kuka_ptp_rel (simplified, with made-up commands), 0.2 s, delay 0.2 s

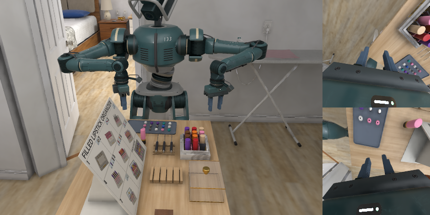R joints 79 44 -82 123 -97 94 144, 365 -142 149, 1 0 -100, 91 40 1, 33. L joints 89 79 -96 130 -95 84 78, 329 310 134, -1 0 -100, 46 -89 0, 42. Torso joints 423. Base. Camera 1555 160 736, -89 -9 -44, -9 100 -1

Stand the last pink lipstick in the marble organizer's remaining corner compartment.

SET_base({forward 0.0, left 0.0, turn_left -7.30})
